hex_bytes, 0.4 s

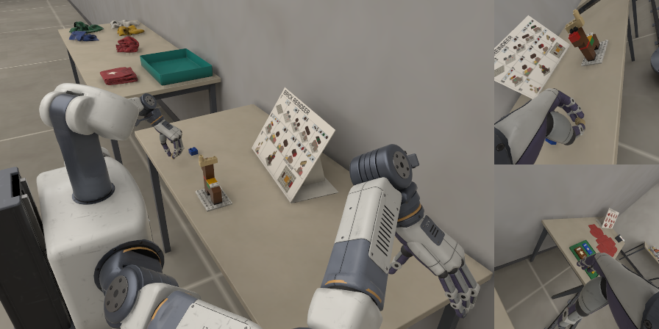R 291 524 456, 0 100 0, 80 0 -60, 96, tips 15 -12 123, 21 106 124, 4 106 125, -13 107 122, -28 104 102. L -318 793 1370, 0 100 0, -94 0 34, 8, tips 15 -35 124, 24 -57 125, 6 -59 125, -10 -42 57, -22 -42 51. Base. Camera 853, -1 53 85, 100 2 0

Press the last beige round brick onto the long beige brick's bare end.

8008008008008008000008008008008008008008008008008008008008008008009AE4A056D8187DF800FFF800800800800800800800800800800800800800800800800800800
